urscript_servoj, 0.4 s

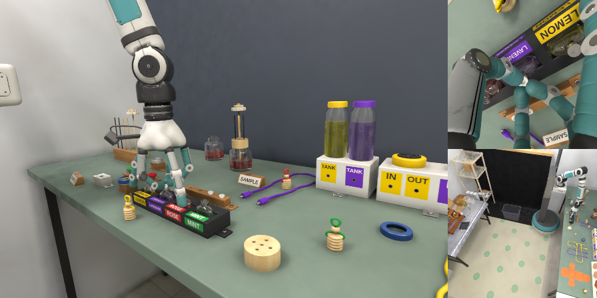R joints 46 40 122 2 18 -48, 355 -289 54, 0 0 -100, 100 0 0, 6, tips 0 -12 133, 89 -29 145, 8 9 132, -6 7 131, -89 -29 145. Torso joints 763. Base. Camera 50 -743 249, 72 66 -21, 66 -75 -5
servoj([0.8036, 0.6955, 2.1370, 0.0300, 0.3150, -0.8371])
rq_move(245)
set_thumb([0.000, -0.012, 0.133])
set_index([0.089, -0.029, 0.145])
set_middle([0.008, 0.009, 0.132])
set_ring([-0.006, 0.007, 0.131])
set_little([-0.089, -0.029, 0.145])
set_torso([0.763])
set_base([0.000, 0.000, 0.0000])

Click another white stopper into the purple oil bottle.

servoj([0.8039, 0.6824, 2.1437, 0.0356, 0.3177, -0.8428])
rq_move(255)
set_thumb([0.000, -0.003, 0.125])
set_index([0.089, -0.029, 0.146])
set_middle([0.002, 0.003, 0.126])
set_ring([-0.002, 0.003, 0.127])
set_little([-0.089, -0.029, 0.146])
